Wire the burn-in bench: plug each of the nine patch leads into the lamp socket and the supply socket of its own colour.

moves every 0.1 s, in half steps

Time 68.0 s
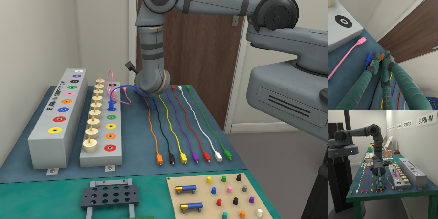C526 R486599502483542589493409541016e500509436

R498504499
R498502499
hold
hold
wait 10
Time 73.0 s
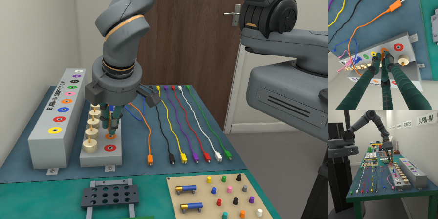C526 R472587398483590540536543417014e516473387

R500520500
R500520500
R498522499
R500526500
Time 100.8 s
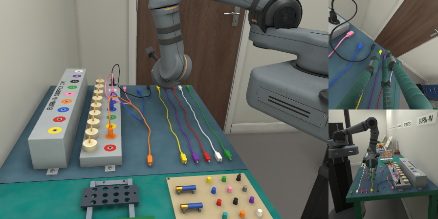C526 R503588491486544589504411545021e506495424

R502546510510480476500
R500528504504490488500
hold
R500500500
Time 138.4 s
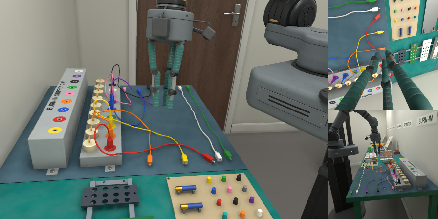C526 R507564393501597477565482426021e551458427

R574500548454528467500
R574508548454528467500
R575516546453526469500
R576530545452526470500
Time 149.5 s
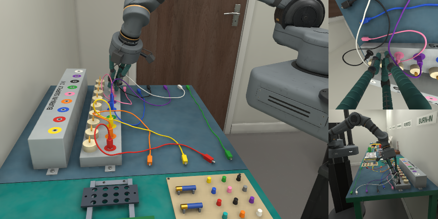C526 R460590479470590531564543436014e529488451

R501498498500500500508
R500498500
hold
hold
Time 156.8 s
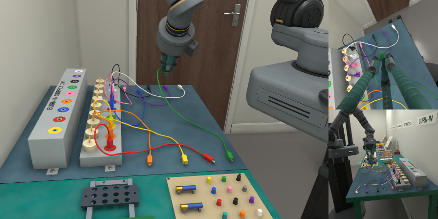C526 R505568463491580560592483536014e548463429

R436504419464548547500
R436508421465548545500
R434510420463548544500
R428518417462546541500e497524492
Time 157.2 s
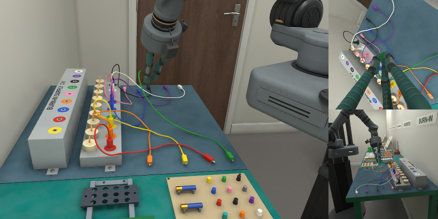C526 R494569448483587546598517505014e547465427

R425524420461546540500
R422536425460542538500
R423548432462536534500
R435554452474526524500
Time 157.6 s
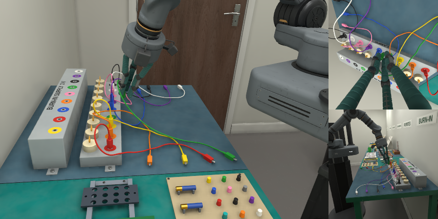C526 R475577430469591527584540462014e543473425

R454548471485514515500
R475530487492506507500
hold
hold
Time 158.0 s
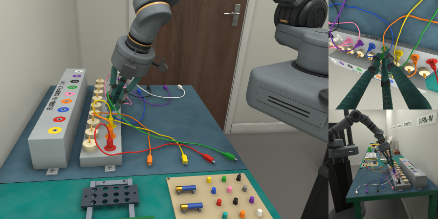C526 R469584426464591523578542454014e539479424

hold
hold
hold
hold
R496510507
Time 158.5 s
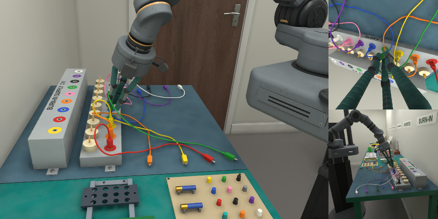C526 R469584426464591522578542454014e539479424

R493518512
R494516511
R502510501
R515504488
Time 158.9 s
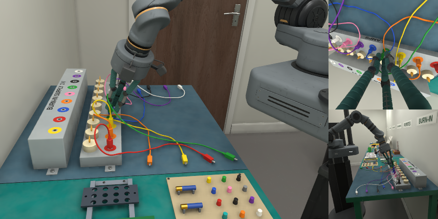C526 R469587428464591522578542454014e538481425

R525502479
R528500476
R525500479
R516500486500500500500
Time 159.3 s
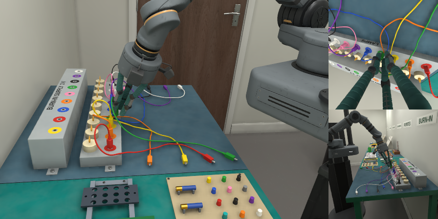C526 R474587423464591522578542454014e541480422

R505500496
R490496506
R479490514
R475484518
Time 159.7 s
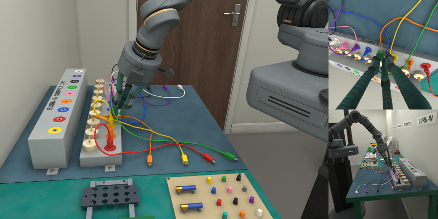C526 R473586424464591523578542454014e541480422

R475482516
R485488510
hold
hold
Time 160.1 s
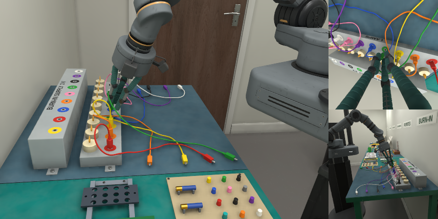C526 R469583426464591522578542454014e539479424

hold
hold
hold
hold
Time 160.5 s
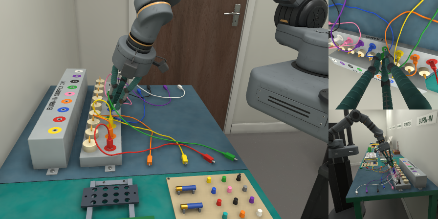C526 R469583426464591523578542454014e539479424

R501510498
R501520498
R498524499
R498520499
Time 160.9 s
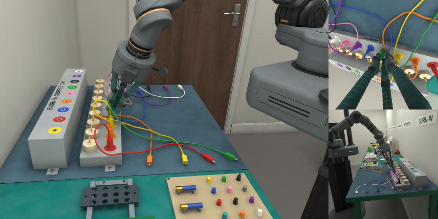C526 R469587426464591523578542454014e538481423

R500520500
R503522499
R502526501
R500530500
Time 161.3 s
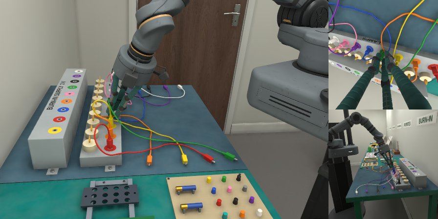C526 R469589426462590523577544454014e538483423

hold
hold
hold
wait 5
R500512500
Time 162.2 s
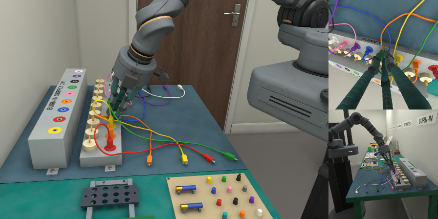C526 R469590426462590523577544454014e538484423

R500502500
R500500500
hold
hold
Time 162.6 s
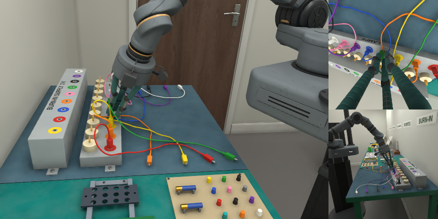C526 R469589426464590523578543454014e537483423

R503500499500500500510
R501500498500500500504
R500500500
hold
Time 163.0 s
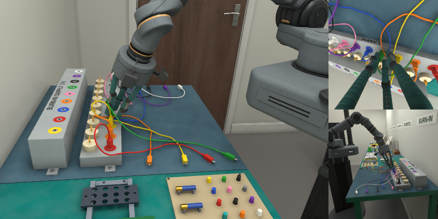C526 R469589426464590523578543454024e538483423

hold
hold
hold
hold
R500498500
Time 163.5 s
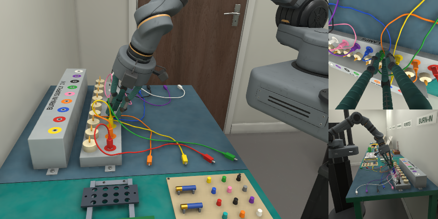C526 R469589426464590523578543454018e538483423

R500492500
R500486500
R500484500
R500488500
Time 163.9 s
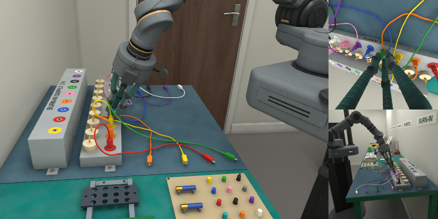C526 R469587426464590523578543454018e538481423

R500494500
R500498500
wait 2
R500500500500500500490
hold
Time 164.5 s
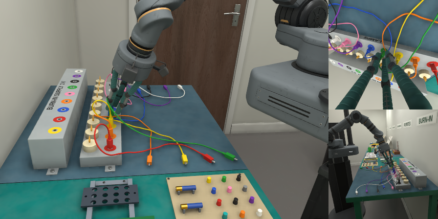C526 R470586426464590523578543454018e538480423

hold
hold
hold
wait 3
R500506500
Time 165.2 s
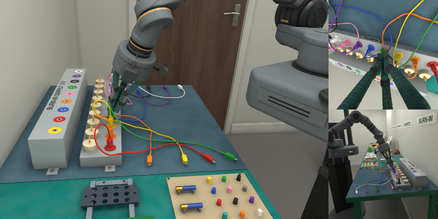C526 R469586426464590523578543454007e538480424

R500512500
R500518500
R500518500
R500516500
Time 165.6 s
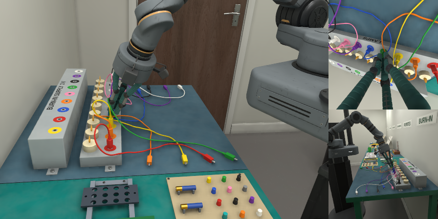C526 R470587426463590523577543454008e538482423

hold
hold
R499522502
R499528502
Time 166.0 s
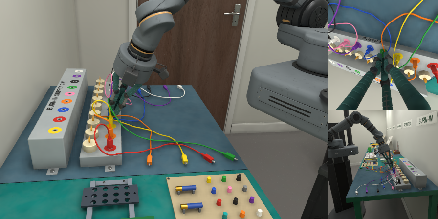C526 R470587426463590523577544454007e538482423

hold
hold
hold
R501530503
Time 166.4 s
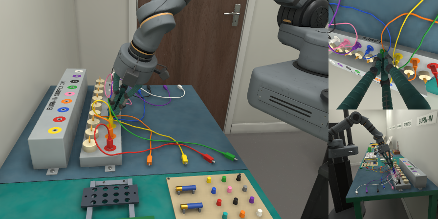C526 R470588425462590523577545454007e538482423

R502532501
hold
hold
hold
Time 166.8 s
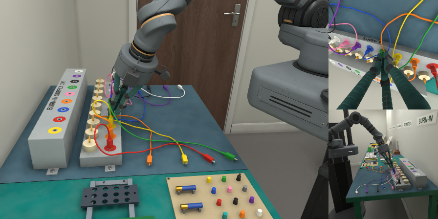C526 R470588425462589524577545454008e539483423

R498518504
R498506504
R498504504
hold
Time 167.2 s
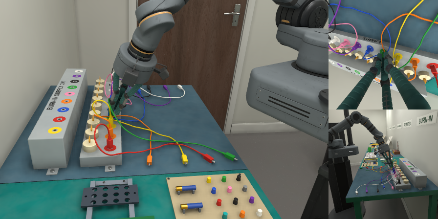C526 R470588425463590523577543454008e539482423

hold
hold
R500504500501500498514
hold
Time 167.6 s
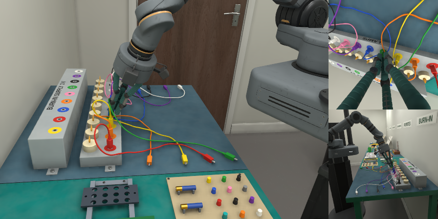C526 R470588426464590523578543454008e538481423

hold
hold
hold
hold
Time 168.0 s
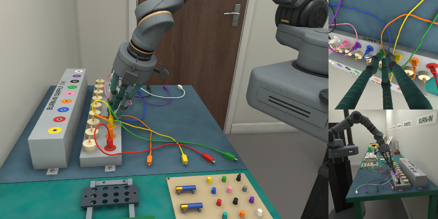C526 R470587425464590523578543454021e538481423

R508486497
R523450490
R538416479494500494500
R552400473486502484500e538422518
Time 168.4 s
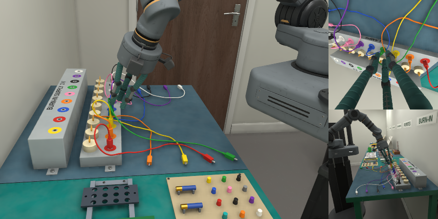C526 R474578423465591522578541454021e543473423

R566412474476504472500e530428529
R585440472469504461500e524450535
R596466472464504456500e513472536
R598480473462504455500e499484536
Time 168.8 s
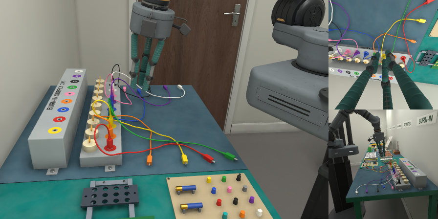C526 R491564418488599503583512446021e549462430

R592490476463504454500
R585494477463504454500
R584500479466504453500
R585508479466504453500
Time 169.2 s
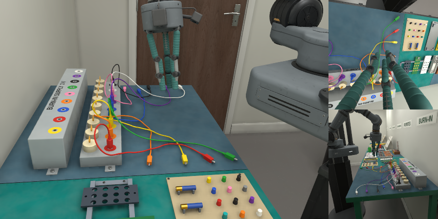C526 R510562413520595478578471445022e546462436

R581518479466504453500
R578530480466504453500
R574546480468502454500
R569564480468502454500
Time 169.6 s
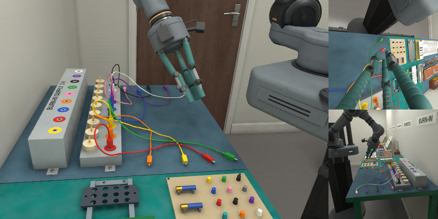C526 R527569409549575456560434455022e534473442

R559580482471502457500
R548594482474502459500
R533592485479502466500
R522578489486502479500
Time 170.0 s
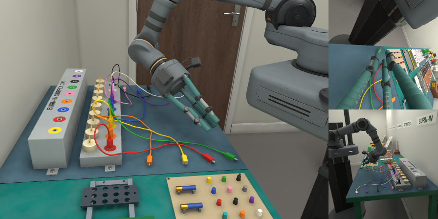C526 R538587405567546443536411471022e517501445

R513552493494502490500
R506524497
hold
hold
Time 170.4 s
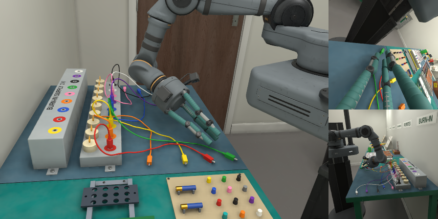C526 R540594404569541441531409473022e514510446

R519504485
R537508468502500501500
R541512465
R531516471
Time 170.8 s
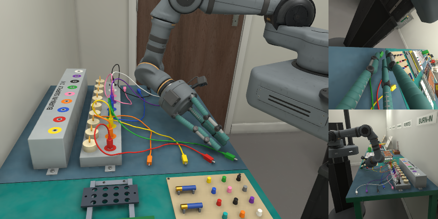C526 R546595398569542441532409472022e515509442

R520520483e513514489
R511522492e506516494
R504514497e503510499
Re500504500
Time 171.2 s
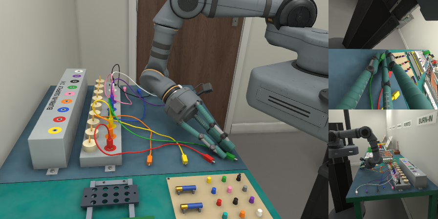C526 R549599396569542441532409473021e516512440

hold
R500504500501500503500
hold
hold
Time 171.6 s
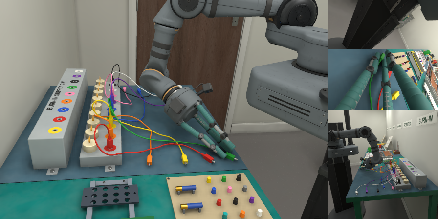C526 R549599396569542441532409472021e517512440

R498506499500500500478
R498508499
hold
R500506500501500503500
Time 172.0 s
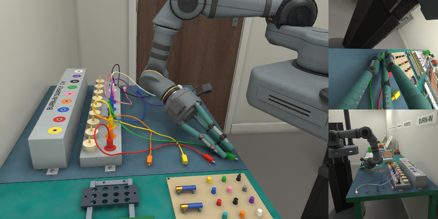C526 R548599396569542441531409472015e516512440

hold
hold
hold
hold
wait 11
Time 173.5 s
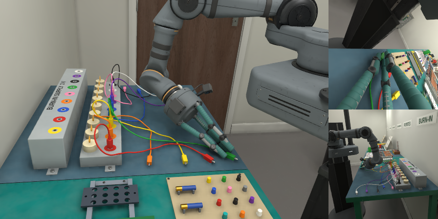C526 R548599396569542441532409472014e516512440

R490468506503500508500
R479428514506498514500
R467400523509498521500
R457394529510496523500
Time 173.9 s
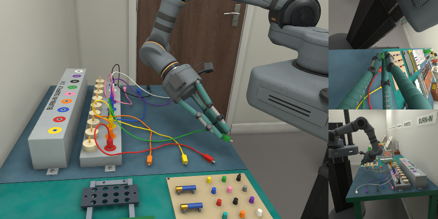C526 R543584400563554444543416467014e522495441

R441398535510496528500
R430408538511494531500
R419420541514494534500
R409430545517494536500
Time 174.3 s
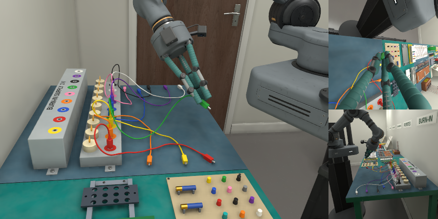C526 R527565408549573452563433462014e534473443

R396444547518494539500
R390454550520492540500
R387468551522492543500
R383478551523492546500
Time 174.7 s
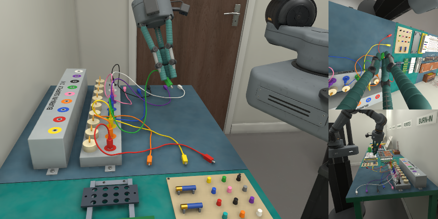C526 R504556419526591466582461458014e538465443

R380486552526490545500e504500493
R375494552526490545500
R375500552527490544500
R377504553527490544500
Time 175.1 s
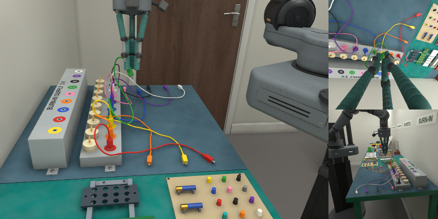C526 R479555430498599485592496461014e537466441

R377508553528492542500
R377512553527492539500
R377518553524492535500
R381524550523492533500
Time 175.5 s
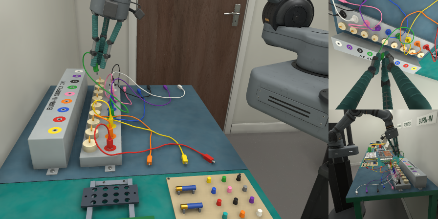C526 R453558441474596502591526469014e531470440

R392534547521494529500
R407542539519496524500
R432550530514498516500
R459550517508498511500
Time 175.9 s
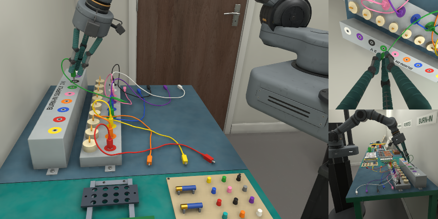C526 R436568448461591511588541475014e522480439

R481532510
hold
hold
hold
hold
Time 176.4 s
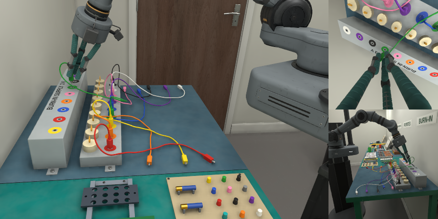C526 R435570448459590512587543476014e521483440

hold
hold
R502508501
R502518501501500498500
R502520501
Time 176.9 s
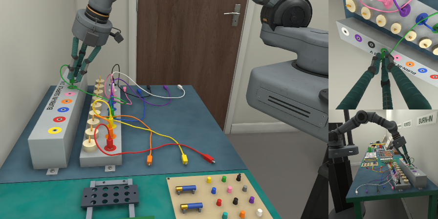C526 R435573449460591512588542476014e520484440

R500518500
R500520500
R500524500
R500530500e499522502
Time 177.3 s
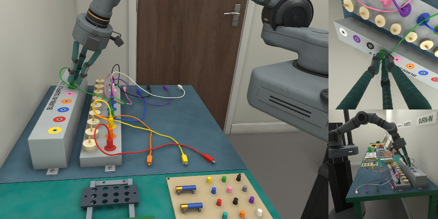C526 R435575449458590513587543476014e520486440

R500534500
hold
R502532501
hold
